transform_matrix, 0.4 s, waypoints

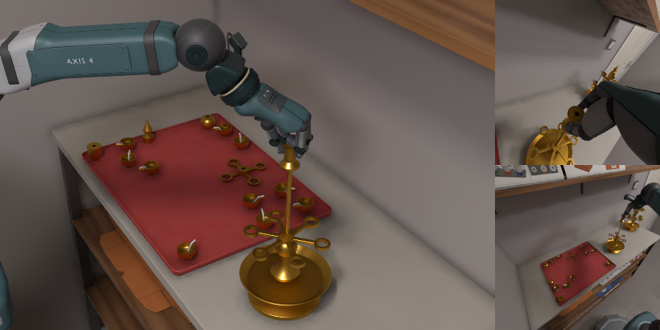R 569 -356 318, 29 15 -95, 49 -87 1, 7, tips 15 30 124, 16 59 125, 7 45 63. Base. Camera -29 -1129 930, 46 70 -55, 83 -55 0
matrix: 0.825 0.486 0.288 0.569 0.462 -0.874 0.152 -0.356 0.326 0.008 -0.945 0.318; gripper: 0.007; thumb: 0.015 0.030 0.124; index: 0.016 0.059 0.125; middle: 0.007 0.045 0.063
base: 0.000 0.000 0.000

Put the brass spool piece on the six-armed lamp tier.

matrix: 0.825 0.486 0.288 0.569 0.462 -0.874 0.151 -0.356 0.325 0.008 -0.946 0.232; gripper: 0.000; thumb: 0.016 0.046 0.119; index: 0.018 0.044 0.120
